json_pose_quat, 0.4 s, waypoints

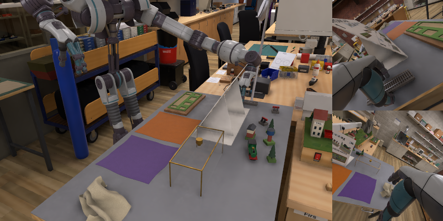R 545 -630 1254, 0 0 -100, 100 0 0, 119, tips 21 -14 152, 30 130 154, 6 130 155. L 809 280 876, 0 -1 -100, -25 97 -1, 55, tips 21 -20 153, 29 -95 155, 6 -95 155. Base. Camera 1433 -1083 1506, -61 66 -44, 75 66 -3
{"right": {"position": [0.545, -0.630, 1.254], "rotation": [0.001, 0.707, 0.707, 0.000], "gripper": 0.119, "thumb": [0.021, -0.014, 0.152], "index": [0.030, 0.130, 0.154], "middle": [0.006, 0.130, 0.155]}, "left": {"position": [0.809, 0.280, 0.876], "rotation": [0.001, -0.124, 0.992, -0.005], "gripper": 0.055, "thumb": [0.021, -0.020, 0.153], "index": [0.029, -0.095, 0.155], "middle": [0.006, -0.095, 0.155]}, "base": [0.000, 0.000, 0.000]}

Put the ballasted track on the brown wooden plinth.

{"right": {"position": [0.545, -0.630, 1.253]}, "left": {"position": [0.809, 0.280, 0.870], "rotation": [0.001, -0.124, 0.992, -0.006], "thumb": [0.022, -0.020, 0.153]}}
